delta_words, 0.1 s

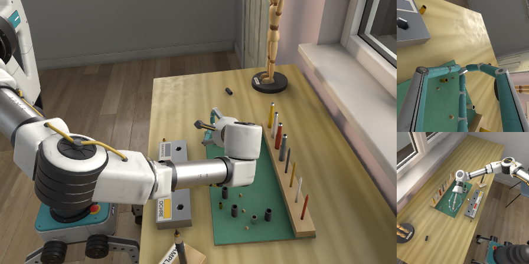R -1 618 743, -22 53 82, 75 -44 49, 15, tips 0 -13 199, 10 7 198, -15 7 199. Base. Camera 1411, -5 65 76, 100 8 0

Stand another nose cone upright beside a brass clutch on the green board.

R left 5 down 24 away 19 tipaway 4 cw 2 tipleft 4 close 15t499505498i495498498m509494497 B500500500
